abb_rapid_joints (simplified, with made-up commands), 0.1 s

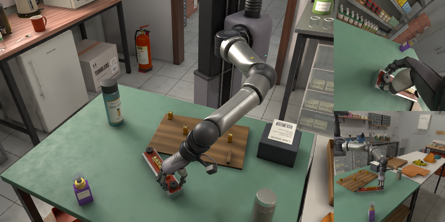R joints 92 20 -81 68 59 -52 44, 332 -659 41, 0 0 -100, -50 -87 0, 32, tips 12 17 105, 20 61 105, 5 62 105, -8 34 55. Torso joints 681. Base. Camera 800 -1006 749, -65 47 -59, 62 79 -5
MoveAbsJ [92.3,19.6,-80.5,67.9,59.2,-51.7,43.7], v10, fine, tool0;
g_MoveTo 31.7;
Set_thumb [12.0,17.1,104.5];
Set_index [19.9,61.3,105.4];
Set_middle [5.5,61.5,105.4];
Set_ring [-8.4,33.8,55.0];
Set_torso [680.8];
Set_base [0.0,0.0,0.0];

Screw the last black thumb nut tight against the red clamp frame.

MoveAbsJ [93.0,19.5,-81.0,68.0,58.9,-52.1,43.4], v30, fine, tool0;
g_MoveTo 37.7;
Set_thumb [12.9,14.1,104.5];
Set_index [19.9,64.3,105.4];
Set_middle [5.4,65.0,105.3];
Set_ring [-8.4,33.7,54.7];
